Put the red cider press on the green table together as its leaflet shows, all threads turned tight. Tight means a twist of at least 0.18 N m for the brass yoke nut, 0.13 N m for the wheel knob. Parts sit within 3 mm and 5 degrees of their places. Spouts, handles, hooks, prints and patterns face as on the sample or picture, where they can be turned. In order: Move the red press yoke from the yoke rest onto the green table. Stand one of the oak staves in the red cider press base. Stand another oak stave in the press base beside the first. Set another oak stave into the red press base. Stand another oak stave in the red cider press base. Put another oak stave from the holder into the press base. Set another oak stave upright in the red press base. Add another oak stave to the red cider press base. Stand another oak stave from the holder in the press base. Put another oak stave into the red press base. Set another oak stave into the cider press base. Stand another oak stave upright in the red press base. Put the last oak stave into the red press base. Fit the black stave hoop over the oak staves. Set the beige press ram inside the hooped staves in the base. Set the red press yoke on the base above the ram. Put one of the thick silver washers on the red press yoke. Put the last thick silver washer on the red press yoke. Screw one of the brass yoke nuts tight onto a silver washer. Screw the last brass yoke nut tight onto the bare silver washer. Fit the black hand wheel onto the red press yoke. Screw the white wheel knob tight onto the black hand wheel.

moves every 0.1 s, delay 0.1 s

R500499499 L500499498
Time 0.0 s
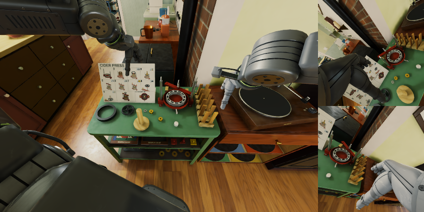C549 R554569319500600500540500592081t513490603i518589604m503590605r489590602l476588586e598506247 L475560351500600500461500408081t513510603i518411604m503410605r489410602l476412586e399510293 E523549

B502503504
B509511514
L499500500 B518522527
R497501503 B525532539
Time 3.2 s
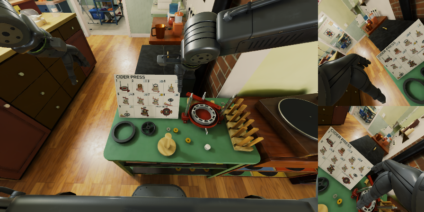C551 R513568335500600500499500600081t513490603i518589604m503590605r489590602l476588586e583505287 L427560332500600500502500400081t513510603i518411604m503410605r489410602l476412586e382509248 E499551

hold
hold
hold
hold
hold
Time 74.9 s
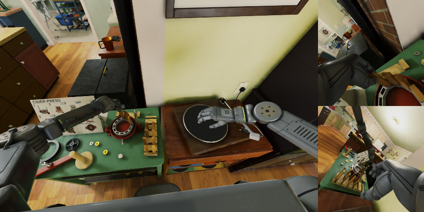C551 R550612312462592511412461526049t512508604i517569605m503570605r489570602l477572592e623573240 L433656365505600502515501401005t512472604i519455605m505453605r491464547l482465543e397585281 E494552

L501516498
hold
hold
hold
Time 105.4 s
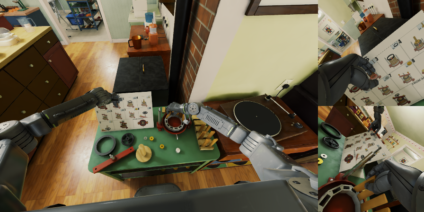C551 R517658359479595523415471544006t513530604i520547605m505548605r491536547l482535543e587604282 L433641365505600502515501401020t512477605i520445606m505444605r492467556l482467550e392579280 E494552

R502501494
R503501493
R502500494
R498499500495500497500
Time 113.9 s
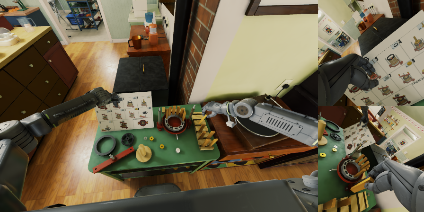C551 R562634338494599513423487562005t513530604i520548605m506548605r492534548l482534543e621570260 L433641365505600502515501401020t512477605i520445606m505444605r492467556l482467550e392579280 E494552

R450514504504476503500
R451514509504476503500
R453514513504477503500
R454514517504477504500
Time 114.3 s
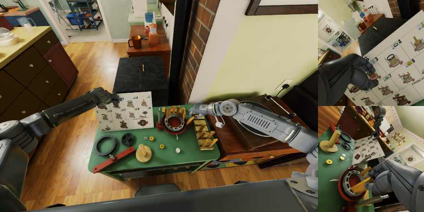C551 R546639340487598515410482539005t513530604i520548605m506548605r492535548l482535543e615581267 L433641365505600502515501401020t512477605i520445606m505444605r492467556l482467550e392579280 E494552

R456514520504477504500
R456513522504477504500
R458514523503477504500
R460516522503478504500
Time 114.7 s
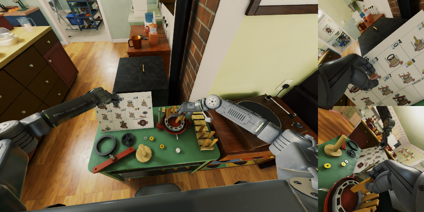C551 R531644346479597515404477513005t513530604i520548605m506548605r492535548l482535543e602592278 L433641365505600502515501401020t512477605i520445606m505444605r492467556l482467550e392579280 E494552

R468517518502482504500
R479519512
R490516506501495501500
hold
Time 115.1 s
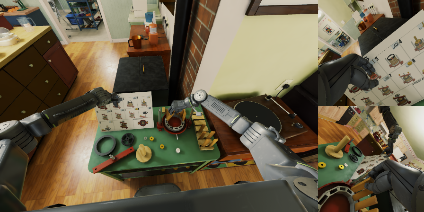C551 R520650353472595511404472492005t513530604i520548605m506548605r492535548l482535543e587598288 L433641365505600502515501401020t512477605i520445606m505444605r492467556l482467550e393579279 E494552

hold
hold
hold
hold
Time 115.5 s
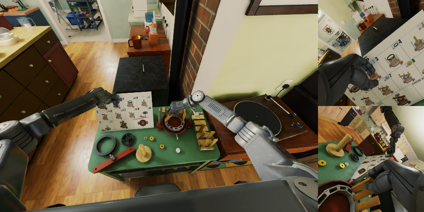C551 R519653354471595511404472490005t513530604i520548605m506548605r492535548l482535543e584599289 L433641365505600502515501401020t512477605i520445606m505444605r492467556l482467550e392579280 E494552

hold
R501499499
R502499499
hold
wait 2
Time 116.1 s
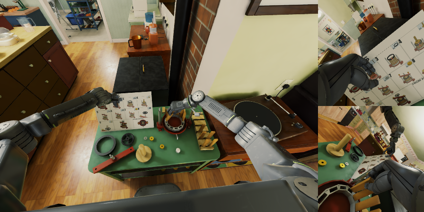C551 R519653354472595512404473491005t513530604i520548605m506548605r492535548l482535543e584599289 L433641365505600502515501401020t512477605i520445606m505444605r492467556l482467550e392579280 E494552

R500500499500500501500
R500501499500501502500
R500504498
R500506498
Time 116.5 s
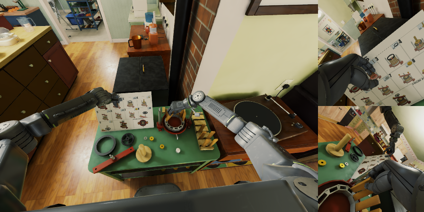C551 R519653354471595512405471491005t513530604i520548605m506548605r492535548l482535543e584600288 L433641365505600502515501401020t512477605i520445606m505444605r492467556l482467550e392579280 E494552

R500506498
R500504499
R502502498
R504501496
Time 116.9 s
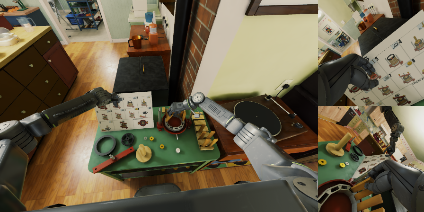C551 R519655354470595512405471491005t513530604i520548605m506548605r492535548l482535543e583601288 L433641365505600502515501401020t512477605i520445606m505444605r492467556l482467550e392579280 E494552

R505501495
R504500496500500499500
R497499499498500494500
R490498502496500489500
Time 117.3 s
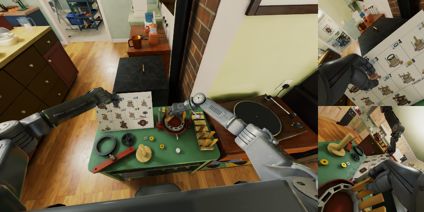C551 R521656353471595512405472491005t513530604i520548605m506547605r492535548l482535543e584601287 L433641365505600502515501401020t512477605i520445606m505444605r492467556l482467550e392579280 E494552

R484497505494500484500
R482498506493500483500
R486498507494500486500
R490499506494500491500
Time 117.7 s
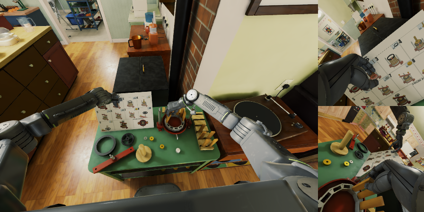C551 R517655354484599506401485493005t513530605i520548605m506547605r492535548l482535543e580598293 L433641365505600502515501401020t512477605i520445606m505444605r492467556l482467550e392579280 E494552

R495499504
R497502502
R498509500
R499517500
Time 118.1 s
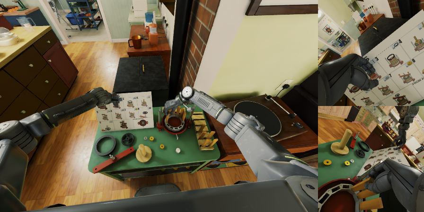C551 R515656356492600500401492493005t513530604i520548605m506547605r492535548l482535543e575596297 L433641365505600502515501401020t512477605i520445606m505444605r492467556l482467550e392579280 E494552

R499515499
R499509499t502512496i499496499r500501499
hold
hold
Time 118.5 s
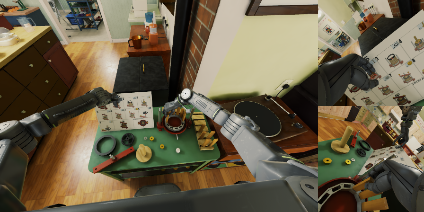C551 R514660356492600500401492493005t513530604i520548606m506548605r492536547l482535543e572597297 L433641365505600502515501401020t512477605i520445606m505444605r492467556l482467550e393579280 E494552

hold
Rt501508497m499494497
R501501499t500503499i500498499m500498499
Rt500499500i500501500m500501500
Rt500499500
Rt500498500i500502500m500502500
Rt500497500i500502500m500502500
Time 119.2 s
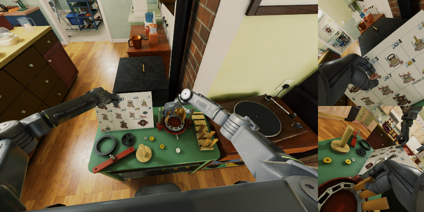C551 R514660356492600500401492493008t513529604i520550606m506550605r492536547l482535543e572597297 L433641365505600502515501401020t512477605i520445606m505444605r492467556l482467550e393579280 E494552

R501500499t500497500i500503500m500503500
hold
R502492499i500502500e503494503
R503479499500501500500r500499501l500500502
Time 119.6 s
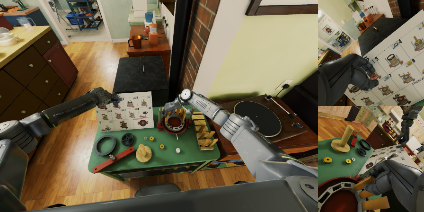C551 R514661356492600500401492493014t512526604i520553606m506553605r492536547l482535543e572597297 L433641365505600502515501401020t512477605i520445606m505444605r492467556l482467550e393579280 E494552

R506470498500506499500t500495501i500505500m500504500r500498505l500499503
R509468495500513499500r500499504
R514473491500518499500t500496500r500499503l501498505
R519479487500522500500r500498503
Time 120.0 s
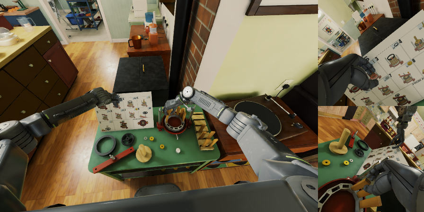C551 R516653356493600501400493499021t512523605i520557606m506556605r492534551l482534546e578594296 L433641365505600502515501401020t512477605i520445606m505444605r492467556l482467550e393579279 E494552

R523486483500523500500
R525491481499524500500t500499500r500499502
R526496480499523500500r500500501l500500501
R525500480499523500500
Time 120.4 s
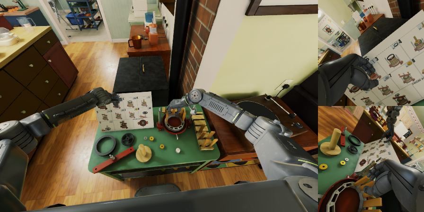C551 R522648352495600503403494525024t512521604i520558606m506557605r492533553l482533549e592592289 L433641365505600502515501401020t512477605i520445606m505444605r492467556l482467550e392579280 E494552

R526502480500523499500r500501501
R526503480499524499500
R527503481499524499500
R527504483499524500500r500500501
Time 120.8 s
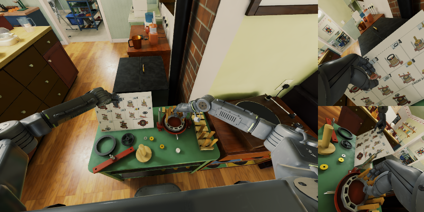C551 R531648345496600503413495549024t512521605i520558606m506557605r492533554l482533550e602590280 L433641365505600502515501401020t512477605i520445606m505444605r492467556l482467550e392579280 E494552

R528504486499523500500
R529504488500523500500
R530504490500523499500e514494481
R531503492500524499500
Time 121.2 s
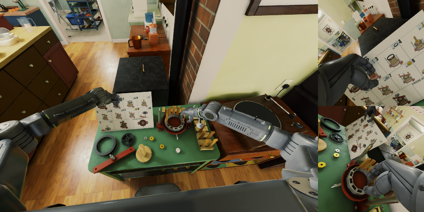C551 R540650341497600503430496571024t512521605i520558606m506557605r492533555l482533550e609588272 L433641365505600502515501401020t512477605i520445606m505444605r492467556l482467550e392579280 E494552

R531503495499524500500
R531504497499524500500
R532504499499524499500
R531504500499524499500
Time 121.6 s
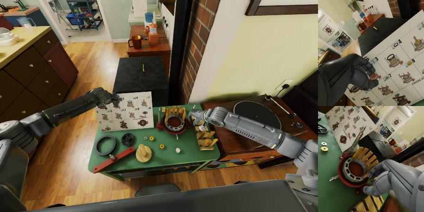C551 R551651339499600503451497587024t512521605i520558606m506557605r492533555l482533550e613586265 L433641365505600502515501401020t512477605i520445606m505444605r492467556l482467550e392579280 E494552

R531504501499524499500
R531505502499524499500
R531507502499523500500
R530510502499523500500
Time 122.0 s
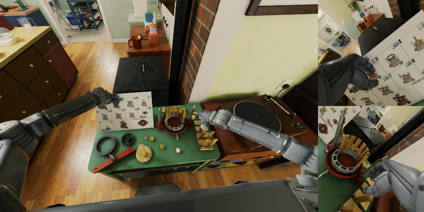C551 R561653339500600502477498597024t512521605i520558606m506557605r492533555l482533550e614586261 L433641365505600502515501401020t512477605i520445606m505444605r492467556l482467550e392579280 E494552

R526513501500522500500
R519515501500520499500
R512513500500515499500
hold
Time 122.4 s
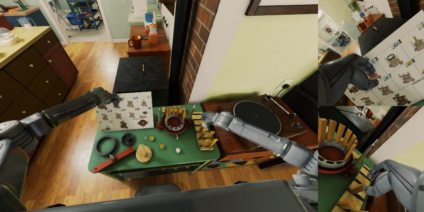C551 R570657340500600501502499600024t512521605i520558606m506557605r492533555l482533550e614589259 L433641365505600502515501401020t512477605i520445606m505444605r492467556l482467550e392579280 E494552

R502503499
hold
R500500499
hold
R500501499
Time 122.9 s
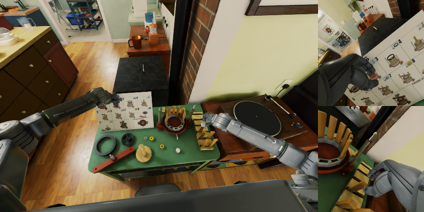C551 R572659340500600501509499600024t512521605i520558606m506557605r492533555l482533550e613591259 L433641365505600502515501401020t512477605i520445606m505444605r492467556l482467550e392579280 E494552

R499509499500501500500
R499518500500502500500t500503500i500495500m500497500
R499525500t500505500i500493500m500494500
R500525499t500505500i500493500
